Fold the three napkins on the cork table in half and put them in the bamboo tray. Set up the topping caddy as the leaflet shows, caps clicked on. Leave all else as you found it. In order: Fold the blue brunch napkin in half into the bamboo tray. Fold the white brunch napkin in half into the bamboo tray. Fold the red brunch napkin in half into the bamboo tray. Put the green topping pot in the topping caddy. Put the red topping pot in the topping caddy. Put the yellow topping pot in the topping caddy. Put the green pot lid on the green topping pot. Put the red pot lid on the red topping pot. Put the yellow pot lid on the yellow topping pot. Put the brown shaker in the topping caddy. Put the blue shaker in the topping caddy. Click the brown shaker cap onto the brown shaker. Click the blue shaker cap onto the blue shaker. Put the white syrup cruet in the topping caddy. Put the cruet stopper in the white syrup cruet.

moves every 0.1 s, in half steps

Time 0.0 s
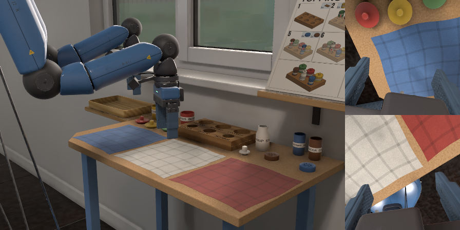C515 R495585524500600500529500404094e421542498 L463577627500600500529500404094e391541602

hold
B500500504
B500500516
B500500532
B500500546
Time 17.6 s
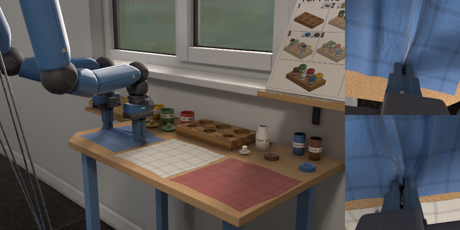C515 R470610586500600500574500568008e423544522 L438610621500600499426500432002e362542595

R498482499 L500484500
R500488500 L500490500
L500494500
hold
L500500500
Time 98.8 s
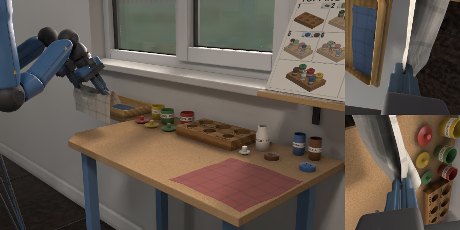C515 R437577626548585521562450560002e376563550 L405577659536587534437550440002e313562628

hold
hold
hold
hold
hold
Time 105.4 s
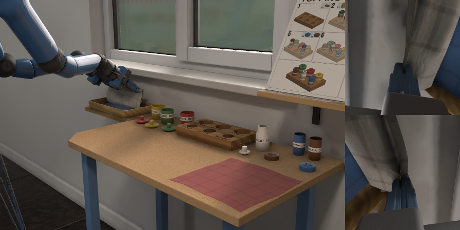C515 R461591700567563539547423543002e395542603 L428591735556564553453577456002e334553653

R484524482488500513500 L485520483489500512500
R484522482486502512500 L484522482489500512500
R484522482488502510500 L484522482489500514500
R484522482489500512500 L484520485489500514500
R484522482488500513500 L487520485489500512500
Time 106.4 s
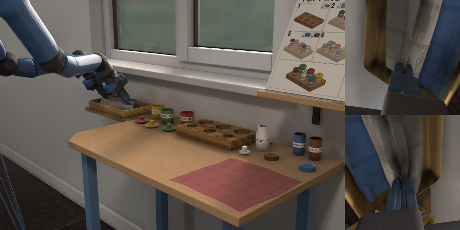C515 R452603692550583523562446557002e395541604 L420603727539584537438554442002e335551654

R485520483488500513500 L486520486489500514500
R483520483488500513500 L486520486489500514500
R483518483488500513500 L484518485488500513500
R483514483488500513500 L484512485489500512500
R486508486490500510500 L486508486490500510500
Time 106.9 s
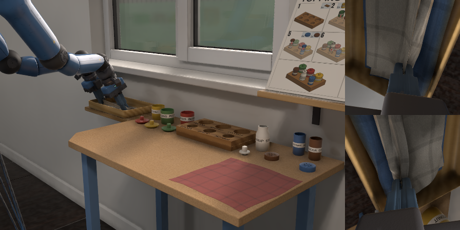C515 R447608687539591513568461562002e397539606 L416608723529592527433539437002e338550656

R490504490493500507500 L488504489493500507500
R494502494
L497500500499500501500
hold
L500500500
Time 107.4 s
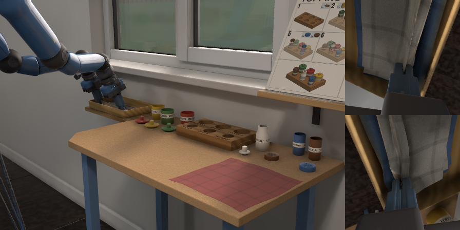C515 R445608686536593511569465564002e397539606 L415608722525594524431535436002e338549657

hold
hold
R501498499503500497500 L499498499503500497500
R501498499507498496500 L499496499506500494500
R499496499513496493500 L499496499508500491500
R500494500517496491500 L500496500511498488500
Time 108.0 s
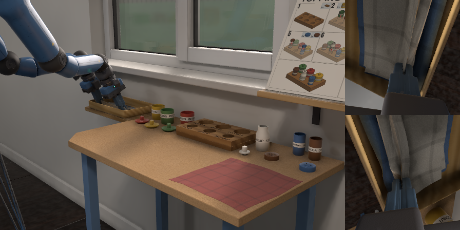C515 R446608686539591516567460562002e395542602 L415608721529592527433540438002e336551655

R500496500517498491500 L500496500512498487500
R501496501515498490500 L501494501514500486500
R501498501515498487500 L501496501514500486500
R503496503514500486500 L500496500514500486500
R503496503514500486500 L500496500514500486500
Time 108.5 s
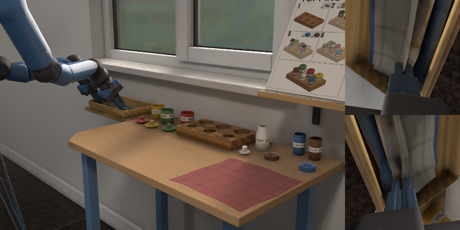C515 R446607686547583529561445557002e391549594 L415607722540584537439554442002e329556649

R501496501514500486500 L501496501514500486500
R501498501514500486500 L501496501514500486500
R503496503514500486500 L501496501514500486500
R501498501511500488500 L501498501511500488500
R501498501508500491500 L500498500508500491500
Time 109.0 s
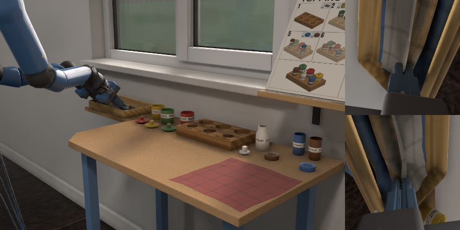C515 R447606687558571540552430549002e388552589 L415606722551572548448570451002e323558644

hold
R500500500500500497500
hold
R500500500500500500500
hold
hold
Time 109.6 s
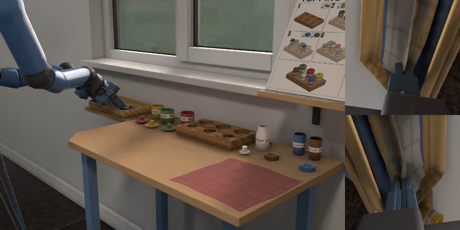C515 R447606687560569541551428548002e388553588 L415606722552570549449572452002e322559643

R503498500500500500510 L503498503500500500510
R506496503500500500514 L504498504500500500514
R504494504 L506494506
R504492504500500500522 L506492506500500500522
R503490503 L503490503
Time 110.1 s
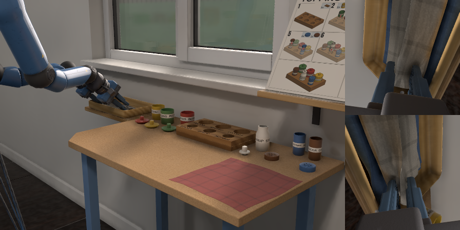C515 R448605688560569541551428548015e389552589 L416605723552570549449571452024e324558644

R501488501 L500488500
R496484499 L497484497
R491482495 L493484493
R487482490 L488480489
R483480489 L487478485
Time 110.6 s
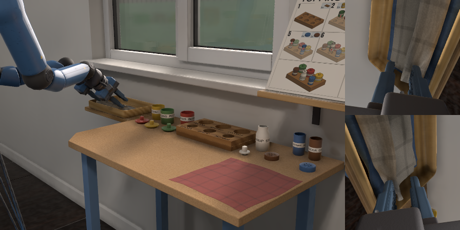C515 R446601687560569541551428548024e388553587 L415600722552570549449572452024e322559643

R480476486 L484476482
R478476485 L481476482
R480480486 L483478483
R486484489 L486486486
R493492493 L493492493
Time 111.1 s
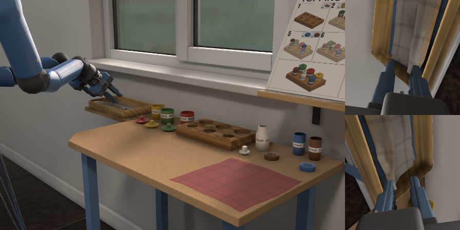C515 R441595683560569541551428548024e385556583 L410595717552570549449571452024e317560639

hold
hold
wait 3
R500498500
hold
hold
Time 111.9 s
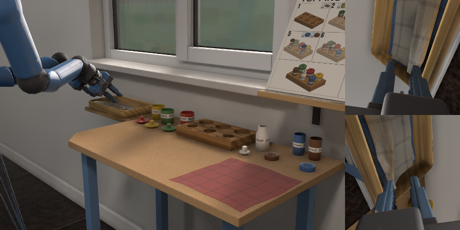C515 R441595683560569541551428548024e385556582 L410595717552570549449572452024e317560639

R503500506499500504497 L507500501500500503497
R507500513497498509493 L514500505496500507500
R515504519495496511500 L521502509492500509500
R516506524495496514488 L527506512490500510500
R516506526493496516500 L527508512489500512491
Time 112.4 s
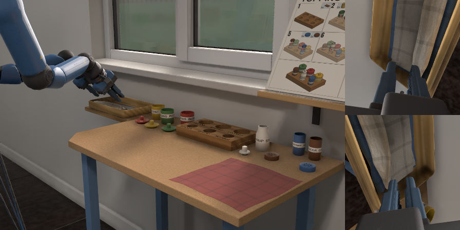C515 R444596688553575540555434551012e388553588 L415596719548575546445566449021e324558644

R515508525493496516496 L524508512489502512487
R513510521493496516500 L521508509489502512500
R513510518493496513500 L519510509490500510500
R510508515495496511500 L517510508492500509500
R510508512495498511494 L514510508492500509494
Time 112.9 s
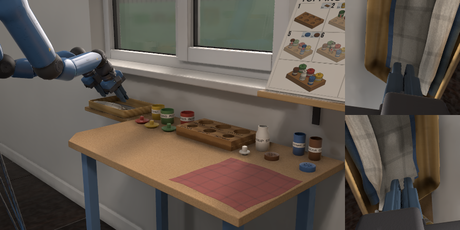C515 R447599693540584536562446557006e395546598 L421599722540584537438555443006e334553652

R509510511493500510500 L510510507492500509500
R506512508493500507500 L507512507493500507500
R506514506493500507500 L507514507493500507500
R506516506493500507500 L506516506494500506500
R506518506494500506500 L504518504494500506500
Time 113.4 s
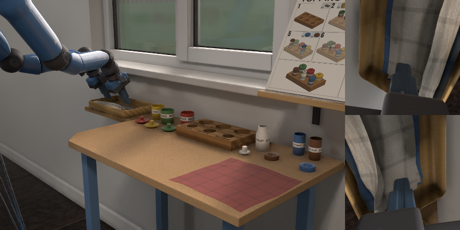C515 R450603696533589531566455560000e399539605 L423603724533589532435546440000e340548657

R504520504494500506500 L504520504494500506500
R503522503496500504500 L504522504494500506500
R501522501496500504500 L503522503496500504500
R500518500 L500516500497500503500
R500510500499500501500 L499512499
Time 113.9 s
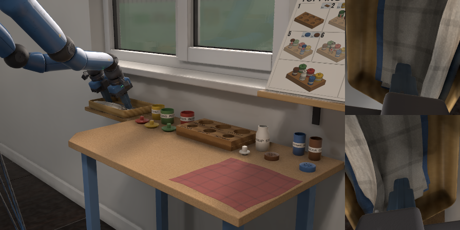C515 R451609697530592527567460562000e402533610 L424608725529592527433540438000e344545660

R499506499
R500500500 L500500500
hold
hold
R497500497499498504500 L497500497497500503500
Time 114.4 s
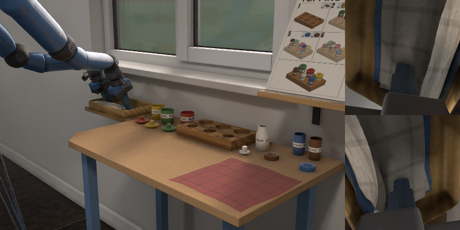C515 R450609697529592527568460562000e403532611 L424609725529592527433540438000e345544660

R493500493497498506500 L493500493496500504500
R488498489496500504500 L488500489494498506500
R484498488494500506500 L486500486493498507500
R484494488493498507500 L486494486493500507500
R486492486492498509500 L484492488493500507500
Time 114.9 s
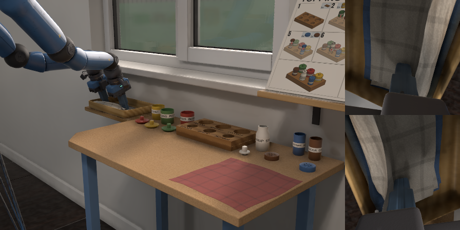C515 R447609694523595522569468565000e402534610 L421609722523595522431532435000e345544660

R487492485492500509500 L484490488493500507500
R487490488493502507500 L486490486493500507500
R486490486493500507500 L486490486493500507500
R484492485493500507500 L486492486493500507500
R484496485494500506500 L484496485493500507500
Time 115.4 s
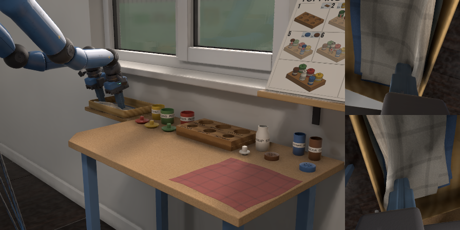C515 R443607690516597515571478567000e402535609 L417606718516597516429523433000e344545660

R484498485494500506500 L483500483494500506500
R486500486496500504500 L487500488496500504500
R490496490 L491496492
R494486494 L494484494
R497476497 L496476496
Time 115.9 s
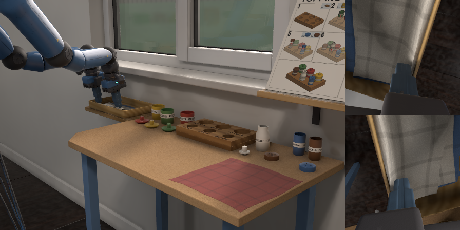C515 R440604687514598514572481567000e401537606 L414604715514598513428519433000e343546659

R499474499501500499500 L499474499501500499500
R499478499 L500478500
R500488500 L500488500501500499500
R500496500
hold
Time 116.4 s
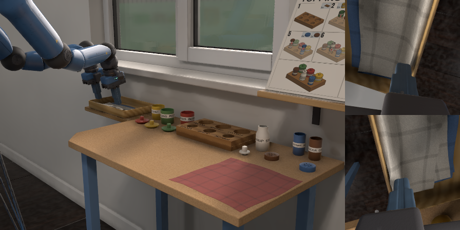C515 R440601687514598514571480567000e400538605 L414601715515598514429520433000e342547658

hold
R500498500 L500498500
L500496500
Re500516500 Le501514501
R500498500e499528499 Le501526501
Re499534499 Le501532501
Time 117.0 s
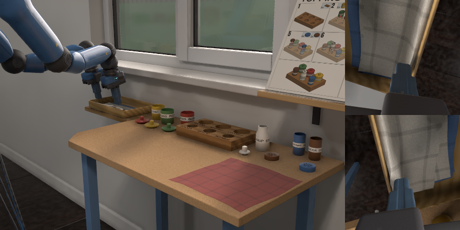C515 R440601687514598514571480567000e400542605 L414601715515598514429520433000e342550658

Re500532500 Le503530503
Re500530500 Le503528503
R500500500e501526501 L500500500e503524503
Re501520501 Le501518501
hold
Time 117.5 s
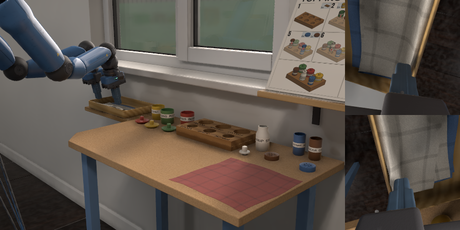C515 R440601687514598514571480567000e400549605 L414601715515598514429521433000e343557659

hold
hold
hold
R509502508 L509502505
R517502517 L517502514
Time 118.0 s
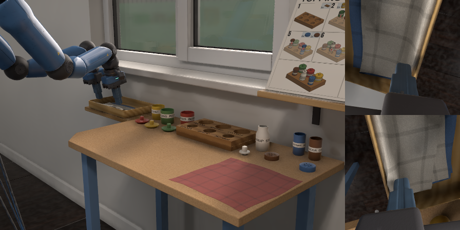C515 R441601688514598514571480567000e401548606 L415601716515598514429520433000e344557659

R525504523 L526504522499502501500
R529508528 L528508526
R525510521497502500500 L523508522499500501500
R516510512 L514510514
R509512508500500500500 L509512508
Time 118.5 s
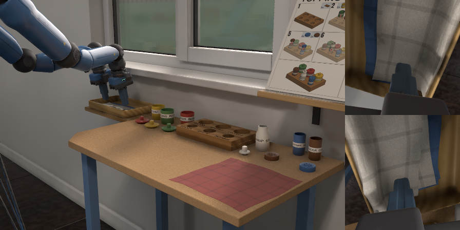C515 R447604694514598512572481567000e405539614 L421604722513598513428518433000e350550665

R506514506 L506516506499500501500
R504518504499500501500 L506518506
R504522504 L503522503
R503518503 L501520501
R500512500 L501512501
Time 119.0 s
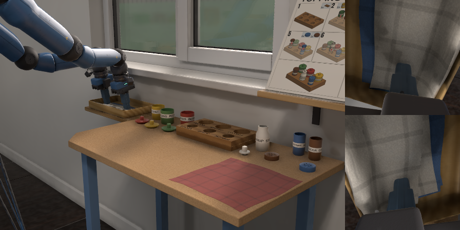C515 R449609695513598512572482567000e407533617 L422609723513598512428517433000e352548666

R499506499 L500504500
hold
hold
hold
hold
R500502500 L501504499
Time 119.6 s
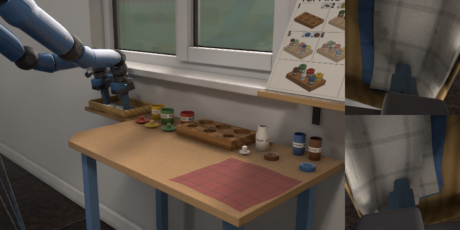C515 R448609695513598512572482567000e408533617 L422609723513598512428518433000e352547666

R500506500 L501506499
L500504500
R500502500 L500502500
R500502500 L500502500
R500502500 L500502500
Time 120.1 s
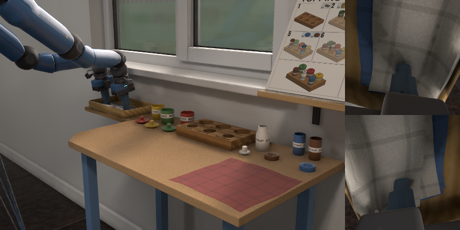C515 R448611695513598512572482567000e408532618 L422611723513598512428518433000e352547666

R500502500 L500502500
R500502500 L500502500
L500502500
hold
hold
hold
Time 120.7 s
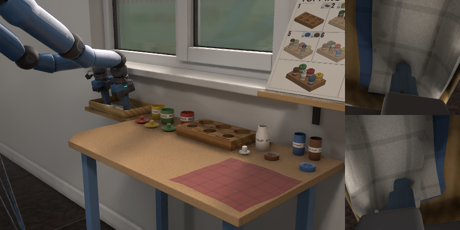C515 R448611695513598512572482567000e408532618 L422611723513598512428518433000e352547666

R503500503 L501498501
R504500504 L504498504
R506498506 L506500506
R506498506 L506500506
R504498504 L506498506
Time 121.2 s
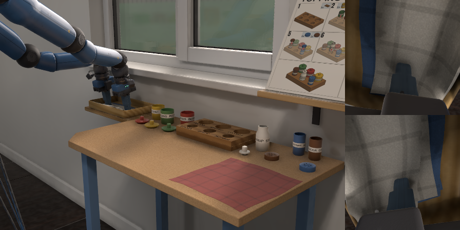C515 R450611696513598512572482567000e410525621 L424611724513598512428518433000e353545668

Re512458520 L506498506
R503498500 L506500506
L504500504
L503498503
hold
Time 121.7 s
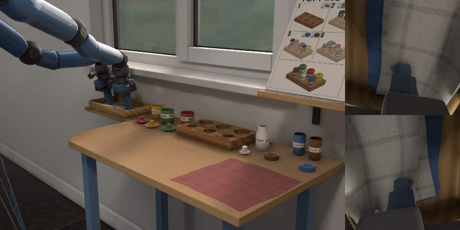C515 R450611696513598512572482567000e411520623 L425611725513598512428518433000e355543669

hold
hold
R500498503501500499500e490540482
R499492499503500497500e478586460
R494488489506500494500e472598448
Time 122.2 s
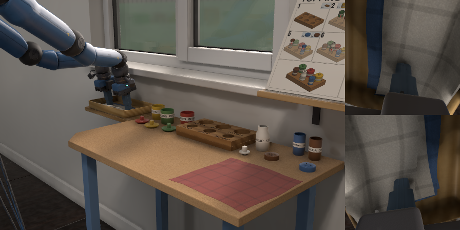C515 R450610696515598514572480567000e409529619 L425611725513598512428518433000e355543669

R493480485508500491500
R491482483510500490500
R491486483508500491500
R494492480507500493500
R495496479507500493500
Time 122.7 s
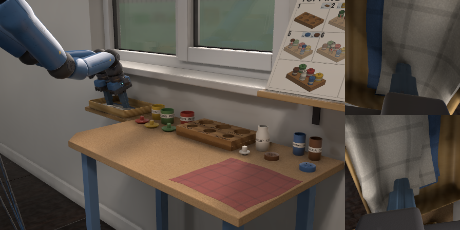C515 R448606692522595521570470565000e402547607 L425611725513598512428518433000e355543669

R497498475507500493500
R495498473506500494500
R497500477504500496500
R497500486503500497500
R498504493
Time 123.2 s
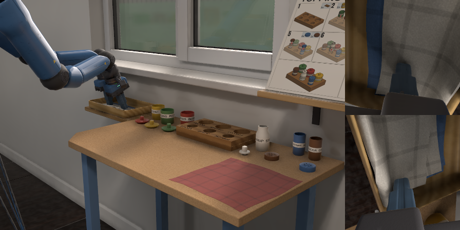C515 R447606685527593525568463563000e398556598 L425611725513598512428518433000e355543669

R499508499
R499512499
R499516499
R499516499
R499512499
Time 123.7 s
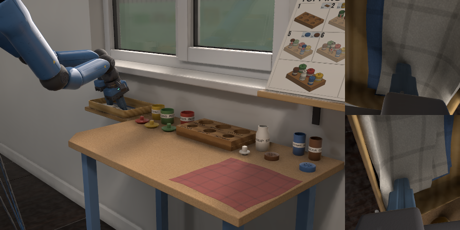C515 R447610685527593525568463563000e398556598 L425611725513598512428518433000e355543669

R500506500
hold
hold
R501500501
R503500503
R506500506
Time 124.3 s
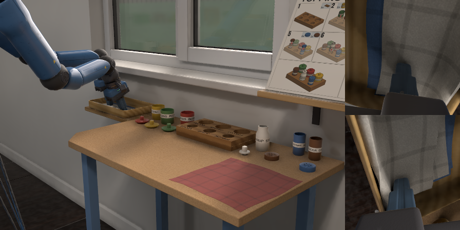C515 R447611686527593525568463563000e398556598 L425611725513598512428518433000e355543669

R507498507
R509498508 L500500500
R509500505501500499500
R509500505
R507500507
